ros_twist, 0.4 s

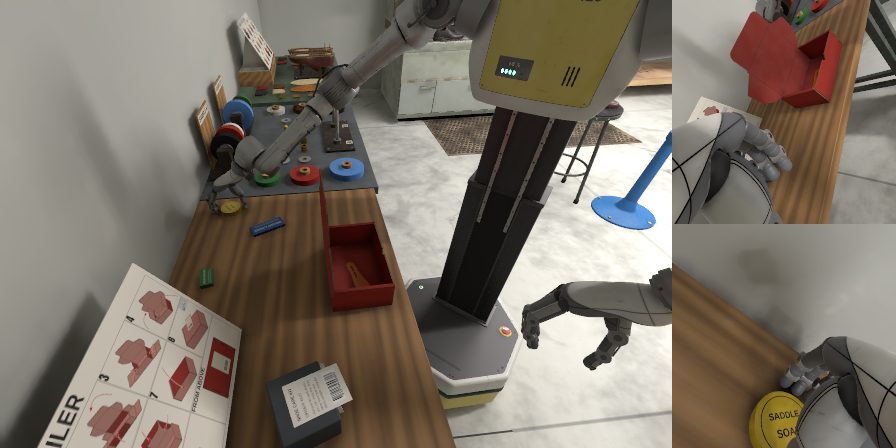R 453 -754 15, 4 2 -100, 70 -71 1, 85, tips 10 1 134, 25 101 136, 6 102 135, -11 102 131. L 519 218 243, 26 1 -96, -6 100 0, 59, tips 12 -13 134, 25 -88 135, 7 -88 136, -12 -89 131. Base. Camera 925 111 715, -59 -48 -65, -62 79 -2

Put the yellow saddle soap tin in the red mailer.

right_twist: {linear: {x: 0.000, y: 0.000, z: 0.000}, angular: {x: 0.00, y: 0.00, z: 0.00}}
right_gripper: {position: 0.077}
right_thumb: {thumb_x: 0.003, thumb_y: 0.015, thumb_z: 0.000}
right_index: {index_x: 0.000, index_y: -0.007, index_z: -0.002}
right_middle: {middle_x: 0.000, middle_y: -0.012, middle_z: -0.001}
right_ring: {ring_x: 0.000, ring_y: -0.012, ring_z: 0.000}
left_twist: {linear: {x: 0.000, y: 0.000, z: 0.000}, angular: {x: 0.00, y: 0.00, z: 0.00}}
left_gripper: {position: 0.060}
left_thumb: {thumb_x: 0.000, thumb_y: 0.000, thumb_z: 0.000}
left_index: {index_x: 0.000, index_y: 0.000, index_z: 0.000}
left_middle: {middle_x: 0.000, middle_y: 0.000, middle_z: 0.000}
left_ring: {ring_x: 0.000, ring_y: 0.000, ring_z: 0.000}
cmd_vel: {linear: {x: 0.000, y: 0.000}, angular: {z: 0.000}}
